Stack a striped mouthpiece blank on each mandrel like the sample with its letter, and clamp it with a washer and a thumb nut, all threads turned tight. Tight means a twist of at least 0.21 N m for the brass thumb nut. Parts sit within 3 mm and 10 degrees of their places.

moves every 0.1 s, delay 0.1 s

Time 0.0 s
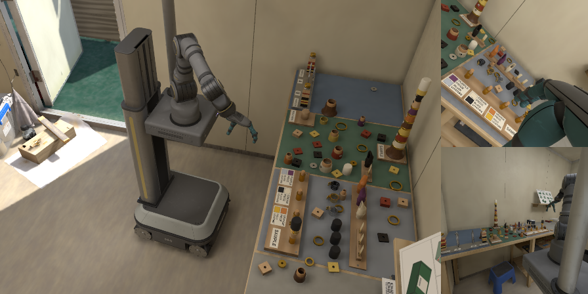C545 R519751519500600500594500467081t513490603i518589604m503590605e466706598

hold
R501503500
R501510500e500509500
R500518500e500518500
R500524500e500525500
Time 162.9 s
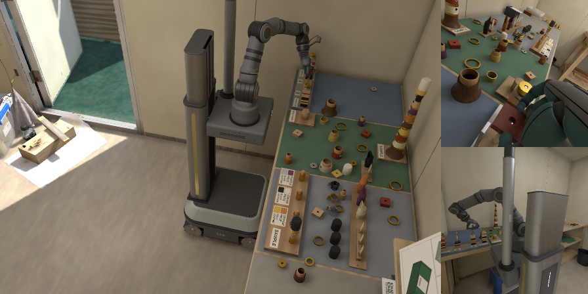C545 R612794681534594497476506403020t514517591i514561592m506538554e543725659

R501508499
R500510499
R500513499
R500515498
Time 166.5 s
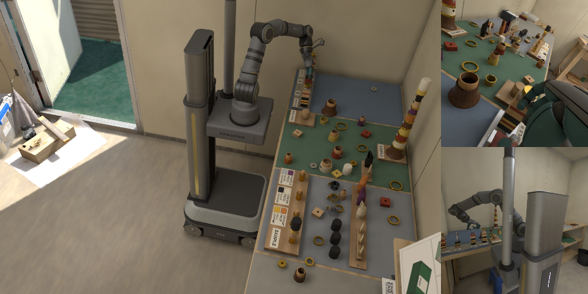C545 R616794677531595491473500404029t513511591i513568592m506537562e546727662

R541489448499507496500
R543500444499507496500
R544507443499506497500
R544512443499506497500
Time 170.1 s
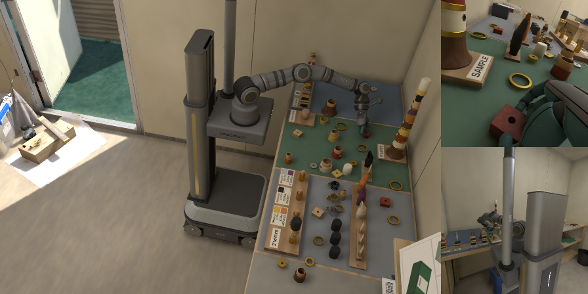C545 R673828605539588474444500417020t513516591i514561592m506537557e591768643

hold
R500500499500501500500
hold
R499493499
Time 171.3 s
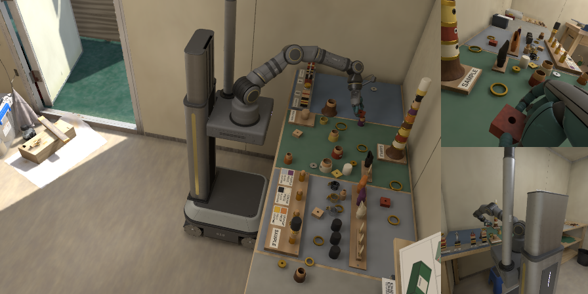C545 R663807622541588477450501413020t514516591i514561592m506537555e581749653

R465479559500493500500t500506498
R464481559501493500500t500507498i501492497
R464483560501492500500
R464485560501492500500
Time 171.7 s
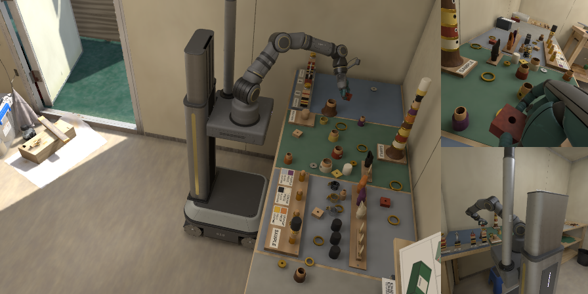C545 R651799644544588482459502409020t514517591i514561591m506538553e567738661

R464486560501492500500
R464487560501493500500
R464488560501493500500
R464490560501492500500
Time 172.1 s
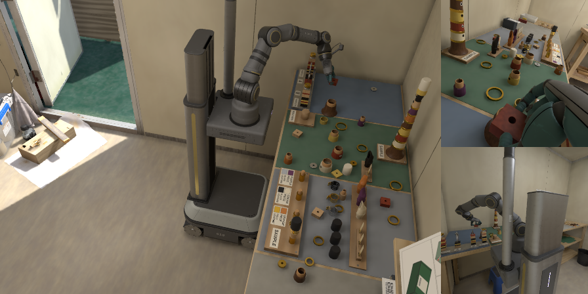C545 R637794667546588488468503405020t514517591i514561591m506538553e555733664

R464490560501492500500
R465492560501492500500t500505498i501494498
R466493558501493500500t500506498
R470496552501493500500t500505498
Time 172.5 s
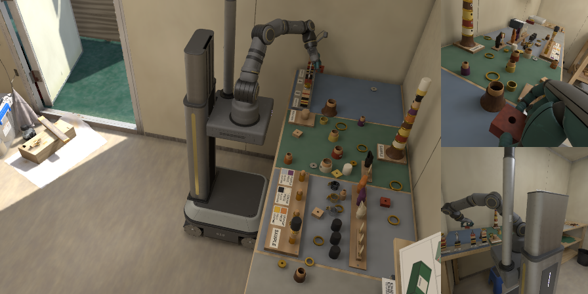C545 R624790689548588493478504403020t514517591i514561591m506538553e548733668

R475499541501494500500t500504499i501495499
R484501526t500502499i501496499
R492501512m500499501
R498500503
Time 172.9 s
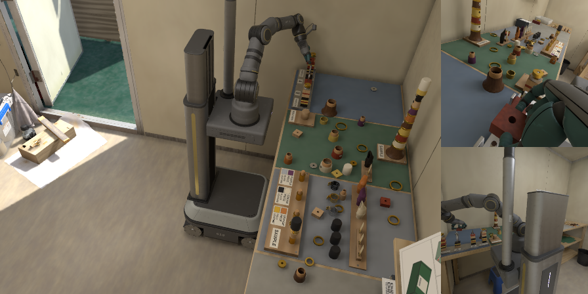C545 R616790704548588497484505401020t514517591i514561592m506538553e545736673

hold
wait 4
R502499498
hold
hold
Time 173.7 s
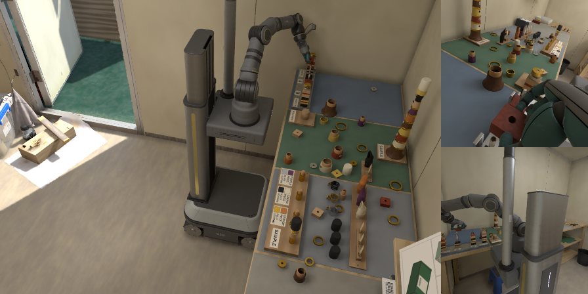C545 R616790704548588497484505401020t514517591i514561592m506537554e545737673

hold
hold
R503499503
R506500507499500501500
R508502509
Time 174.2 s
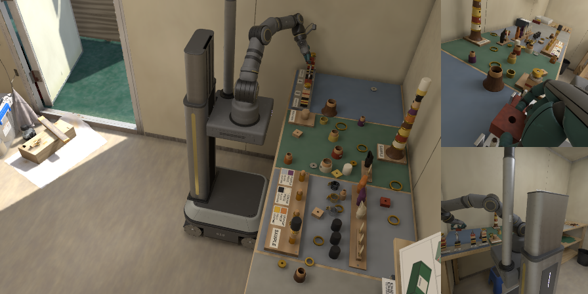C545 R616790704548588497484505401020t514517591i514561592m506537554e545737674

R508505507499500501500
R506506504
R503506502
R501508500
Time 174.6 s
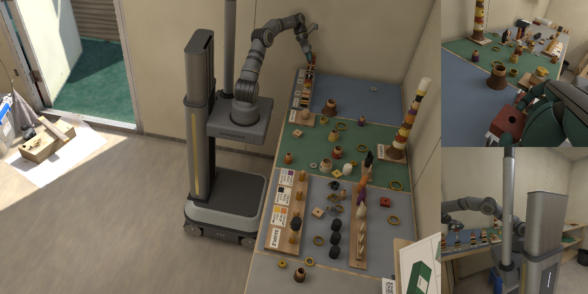C545 R619792707547588495484504401020t514517591i514561592m506537554e548742676

R500510499
R500513499
R500514499
R499511499
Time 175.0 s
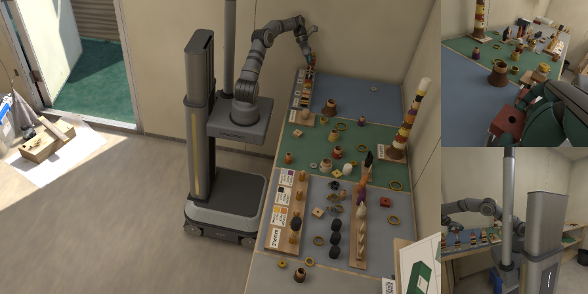C545 R619795708547588496484504401020t514517591i514561592m506537554e549743677

hold
hold
hold
R501505499
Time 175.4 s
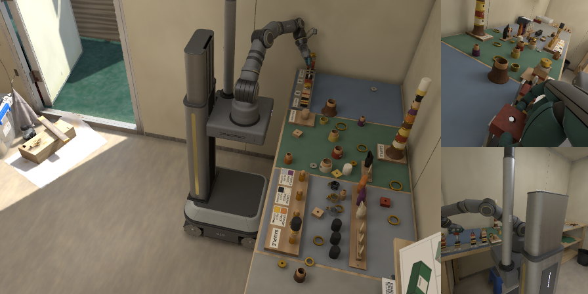C545 R619798708547588496484504401020t514517591i514561592m506537554e548744677

R501513499499500501500
R501524499
R501531499
R501532499
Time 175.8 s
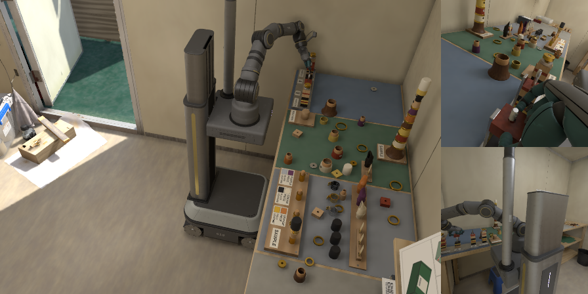C545 R619804708546589495484502401020t514517591i514561592m506537554e549746678

R500527498499501500500i500497499m500500501
R500518499t500501500i500499500m500500501
R500511499t500499500i500501500m500500499
R500505499t500498500i500501500m500500499
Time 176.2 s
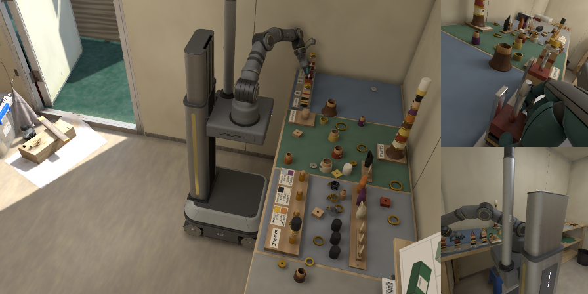C545 R619813708546588493483501401021t514517591i514562592m506537555e550750681

Rt500498500i500502500
Rt500497500i500502500
Rt498495500i499505500m500500502
Rt498497500m500499505
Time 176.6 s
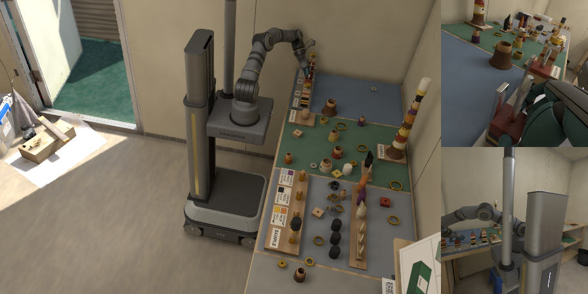C545 R619814708546588493483501401025t514514591i514564592m506537554e550750681

Rt499498500m500499506
R501497499m500500505
R501486499t501500500m500500504
R500472498
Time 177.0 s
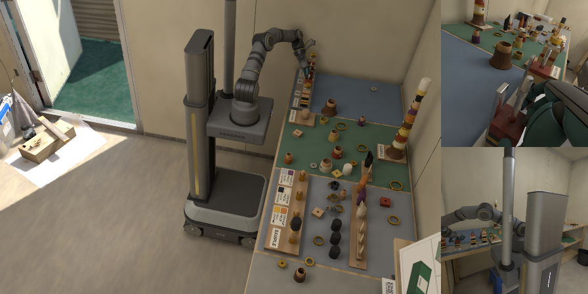C545 R619814708546589493483501401029t512511591i513568592m506536560e550750681

R499453495
R498440490500501501500
R494435476500503502500
R489441461500506504500
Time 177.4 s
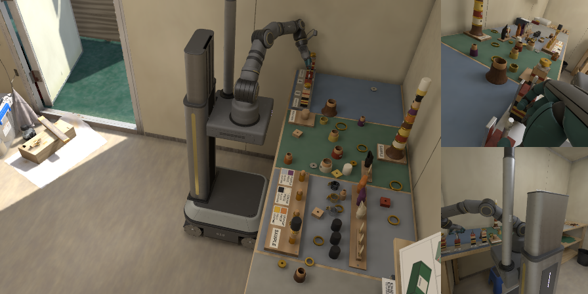C545 R619796706546589493483502402029t513511591i513568592m506536562e549744678

R484454445501508505500
R482467434501510506500
R480482427501511506500
R479493424501512507500
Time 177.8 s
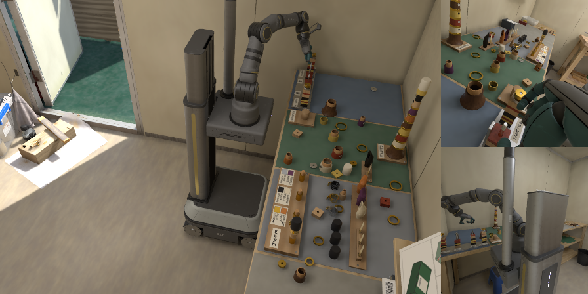C545 R612780686539591491473502404029t513511591i513568592m506536562e543729665

R478503423501512507500
R478510424502512507500
R479517424502512507500
R479522425502512506500
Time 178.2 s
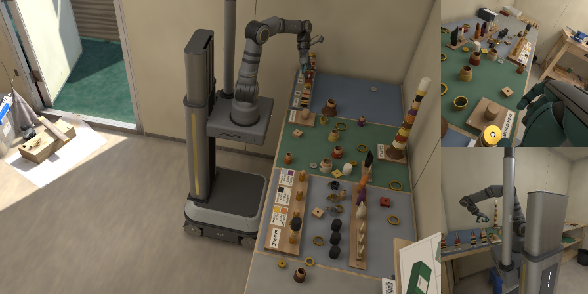C545 R604782658530595488459502409029t513511591i513568592m506536562e539718645

R479527427502512506500
R479531429502512506500
R480536431502511506500
R482540435502510505500
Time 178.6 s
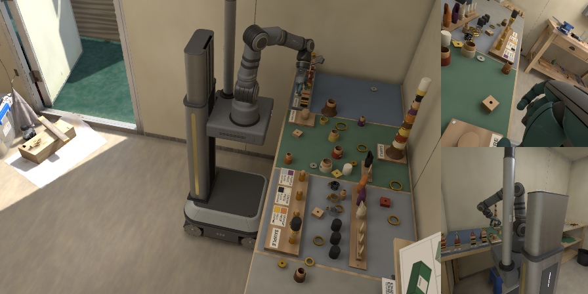C545 R596792632521597487446501416029t513511591i513568592m506536562e536715628

R483547441502509505500
R485551450502508504500
R490548465
R494540479501503501500e520505536
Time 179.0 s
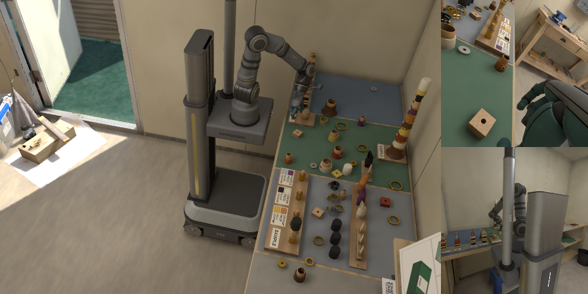C545 R589809611514598488437500422029t513511591i513568592m506536562e537715626

R498524490
R500510496
hold
hold
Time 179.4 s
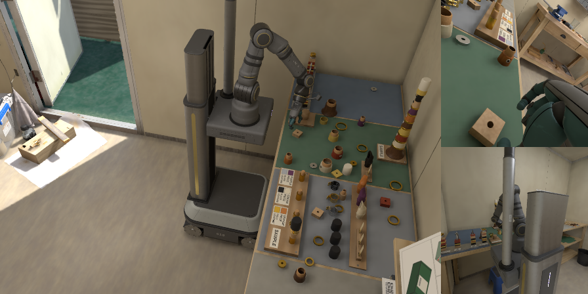C545 R588818608513598489436500423029t513511591i513568592m506536562e542716636

hold
hold
hold
R500500501
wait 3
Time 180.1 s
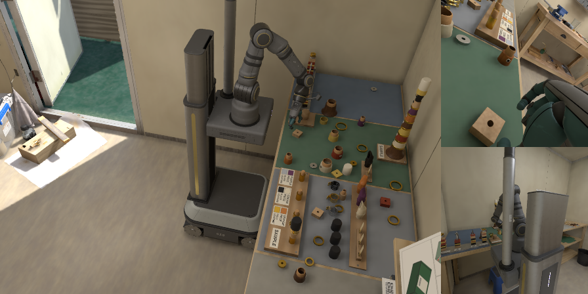C545 R588818608513598489436500423029t513511591i513568592m506536562e542716636

R504512495
R508523491
R509528490
R506524492t500503500i500497500
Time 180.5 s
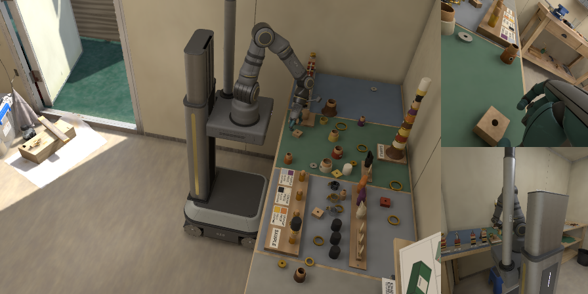C545 R589822607513598489436500423029t513511591i513568592m506536562e546718641

R503515495t500506500i500495500
R501507498i501495500
R501502499i501494500
Ri501494500
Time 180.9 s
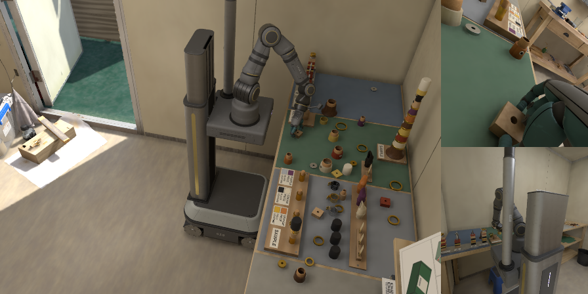C545 R591828605513598489436500423022t513515591i513564592m506536562e552722648

Rt500497500i500499499
R500500500t500501499i500497498m500501499
Rt501505498i501495497m500500497
R500498500t501507498i501494498
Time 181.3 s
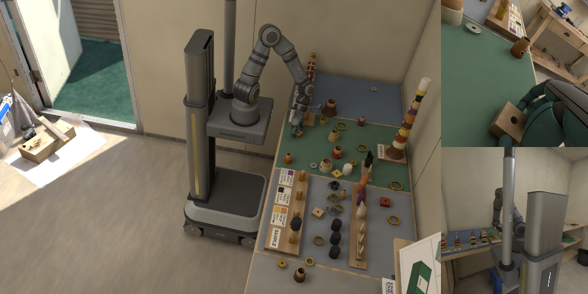C545 R591828605513598489436500423022t513514591i514561591m506536562e553722648

R500486499t500507499i501492498m500500497
R501472501t500508498m500500497
R503457511500498500500
R506449524501496500500m500500497
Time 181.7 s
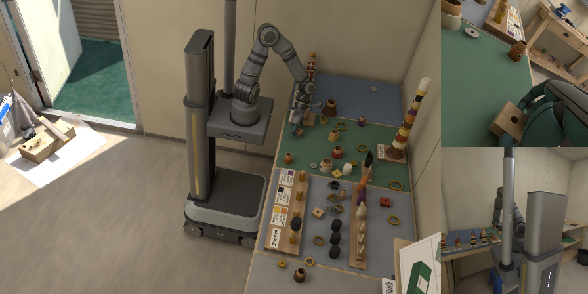C545 R591824605513598489436500423020t513516590i514560591m506536558e549720644

R510447539501493500500
R514450551501491499500
R516456560500489499500m500500498
R517461566501489499500
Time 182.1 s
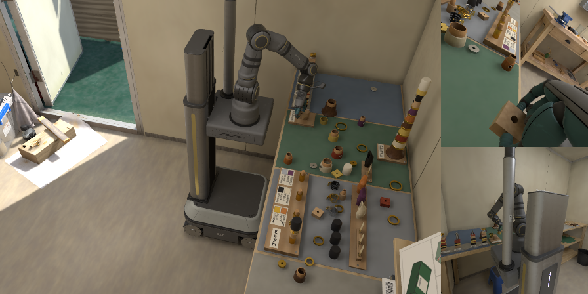C545 R595806618515598491442501419019t514517590i514561592m506536555e538715630

R517467569501489500500
R518471571501488500500m500501499
R518476572501487500500
R518480572502487499500
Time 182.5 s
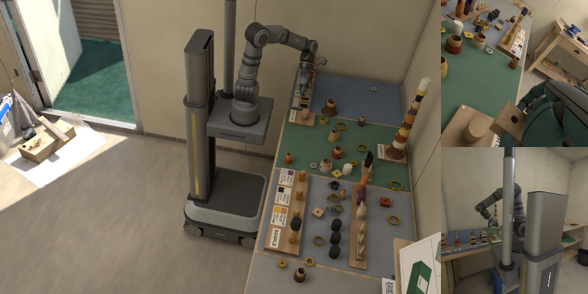C545 R601793643517598494454502411020t514517590i514561592m506537553e539716637

R518488570502488499500
R517495565502489499500e508520545
R513506550501491500500e507519537
R509513533501494500500
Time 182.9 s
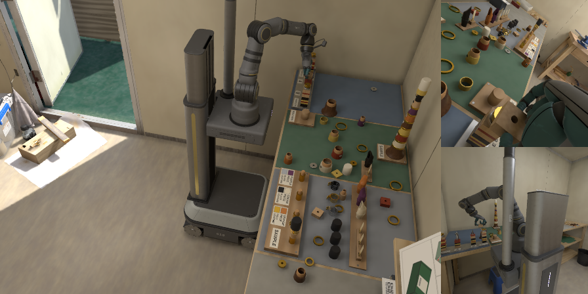C545 R608787669518598498468504405020t514517590i514561592m506537553e542721653

R505512515
hold
hold
hold
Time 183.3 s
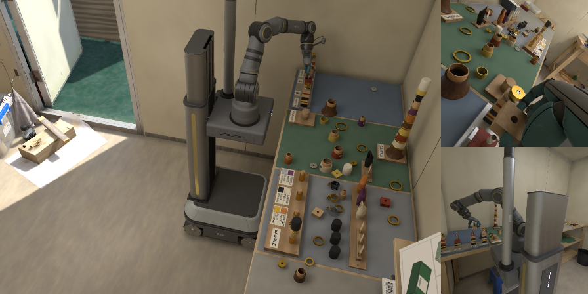C545 R610791678518598499473504404020t514517590i514561592m506537553e544725660

hold
hold
R500499498
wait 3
R502500502501499500500
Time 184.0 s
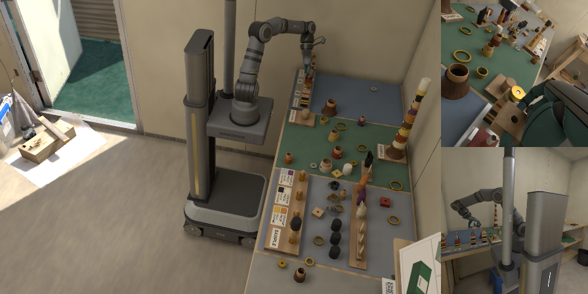C545 R610791677518598499473504404020t514517590i514561592m506537553e544725660

R504500506
R505502508500499500500
R505504508500499499500
R504506504
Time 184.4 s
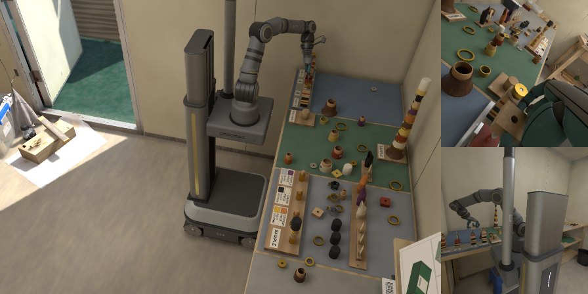C545 R611791680518598500474505404020t514517590i514561592m506537553e544726661

R502506502
R501508500
R500510499
R500513499
